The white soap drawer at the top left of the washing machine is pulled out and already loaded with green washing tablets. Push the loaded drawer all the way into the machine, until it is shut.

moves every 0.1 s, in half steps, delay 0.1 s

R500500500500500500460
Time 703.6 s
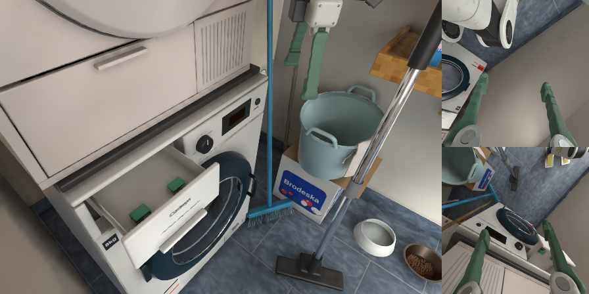C544 R540574381500600500505500400124e609481395 L612660187444582514491511401124e723561163

R493506492500500503460e500496497
R485514479500500506460e497500500
R476526463499500511460e497512505
R467536447499500517460
R458546433498500523460
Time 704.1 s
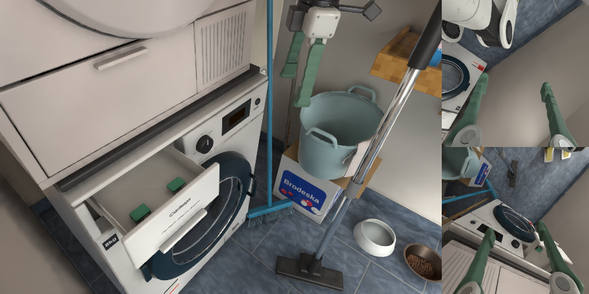C544 R536578375494600500505500400092e608482395 L612660187444582514491511401124e723561163

R453550424498500525460
R449552420497500527460
R451552418497500527460
R451552418497500527460
R448552418498500528472
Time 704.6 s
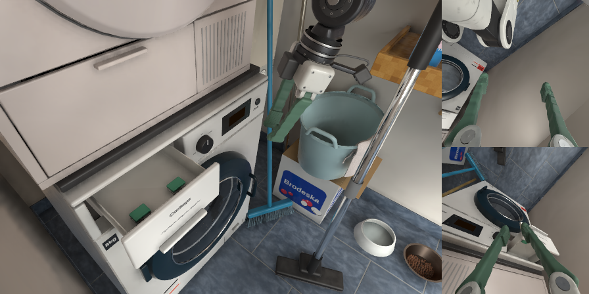C544 R523591355473596499505500400020e600487396 L612660187444582514491511401124e723561163

R445554421498500528500
R443554422497498527500
R440554427495498528500
R436554431496500530500
R431554438498500528500
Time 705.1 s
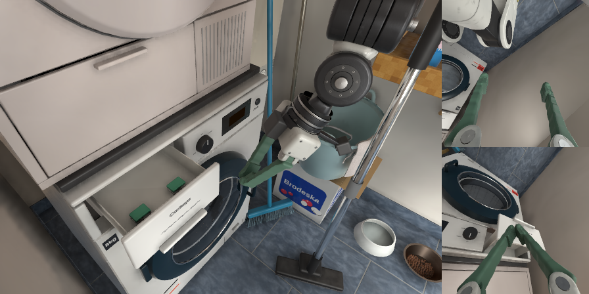C544 R508606335451587498505500400000e580490388 L612660187444582514491511401124e723561163

R426554442498498528500
R426552451497498527500
R432548464497500524500
R444536475497500518500
R456524483499498514500
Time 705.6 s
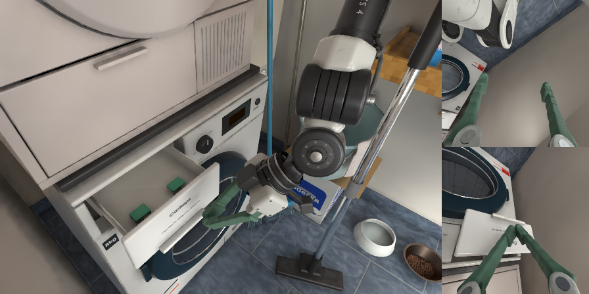C544 R490620322433574497505500400000e560503377 L612660187444582514491511401124e723561163

R472514492501498510500
hold
R497500500
hold
hold
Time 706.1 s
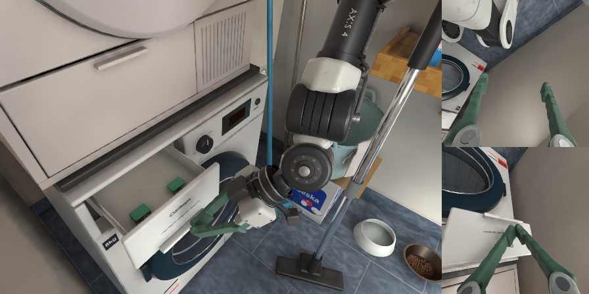C544 R485622320429571496505500400000e556508375 L612660187444582514491511401124e723561163

R490500506
R475498517
R463498527
R456498535
R455498536
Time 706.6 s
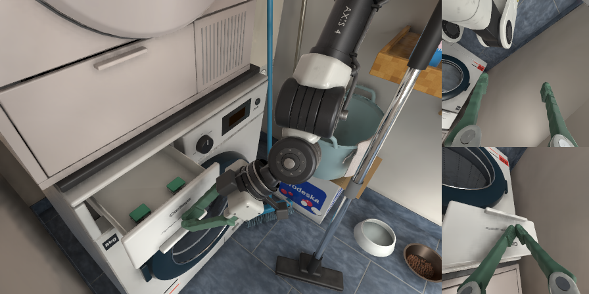C544 R480622324429571496505500400000e557508375 L612660187444582514491511401124e723561163

R458498537
R458498537
R459500538
R459500538
R459500538
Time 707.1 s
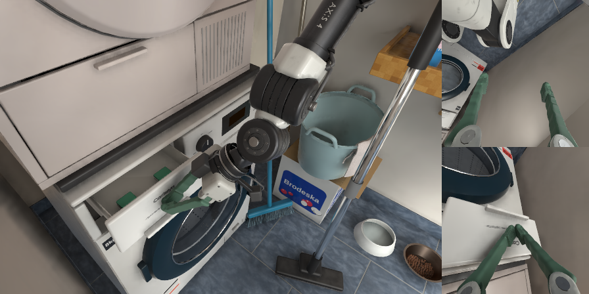C544 R468622334429571496506500400000e558509377 L612660187444582514491511401124e723561163

R459500538e496500495
R460500537e496502495
R465500533e496502495
R473500526
R476498521
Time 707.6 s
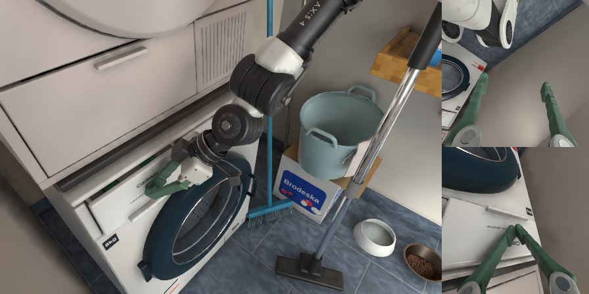C544 R458622343430571496506500400000e557510376 L612660187444581514491511401124e723561163

R482500516
R488500510
hold
R488500510
hold
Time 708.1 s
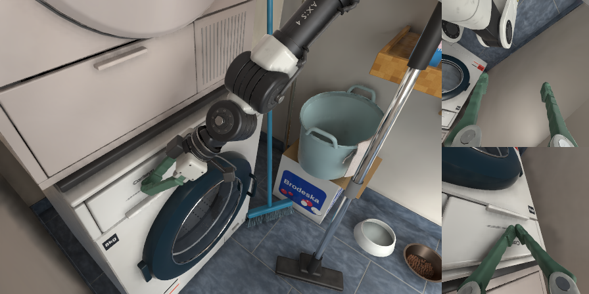C544 R457622345430571495506500400000e556511375 L612660187444581514491512401124e723561163

hold
R497500503
R514500488
R535496467
R556494449500500500540
R565488441500500500540
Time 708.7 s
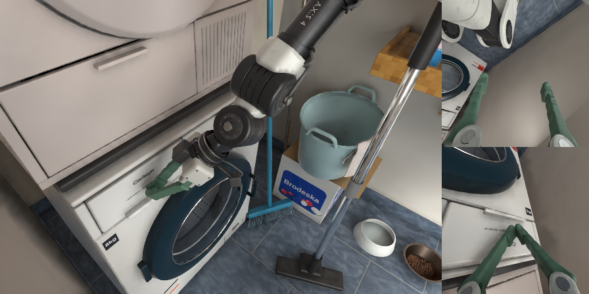C544 R461621340429571496505500400000e557510376 L612660187444582514491511401124e723561163

R568486441500500500540
R562484444499500498540
R556482449499500498540
R546482458500500500540e499480493
R532486470500500500540
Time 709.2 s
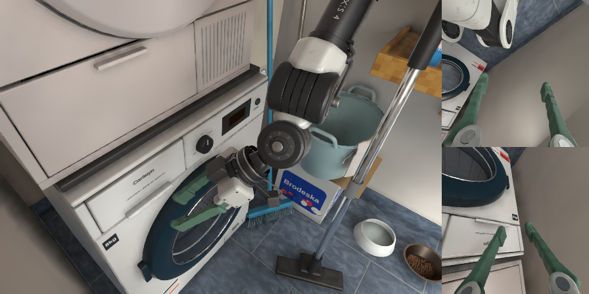C544 R478617326429571496505500400052e559506377 L612660187444582514491511401124e723561163

R518492482500500500540
R506498492500500500540
R502500499500500500535
hold
hold
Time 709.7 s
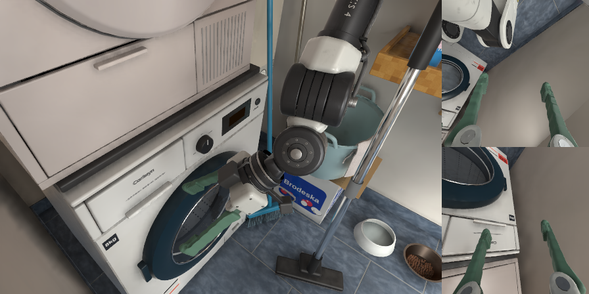C544 R481616323429570496505500400123e558504376 L612660187444582514491511401124e723561163

hold
hold
hold
hold
hold
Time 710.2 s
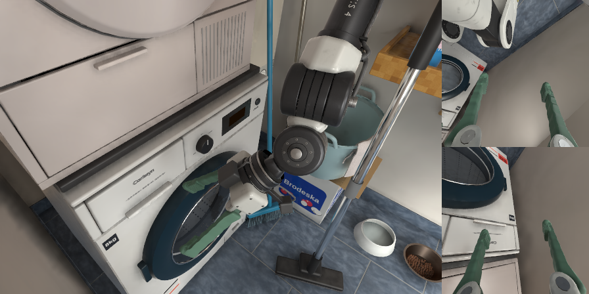C544 R481616323429570496505500400123e558504376 L612660187444582514491511401124e723561163

hold
hold
hold
hold
hold
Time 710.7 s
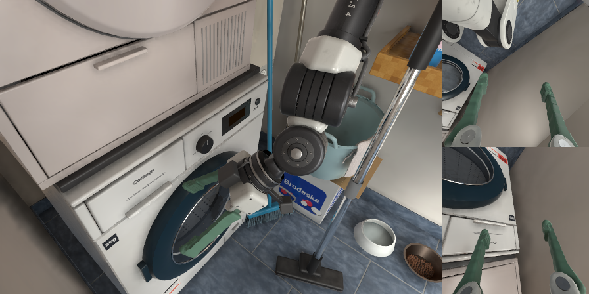C544 R481616323429570496505500400123e558504376 L612660187444582514491511401124e723561163

done
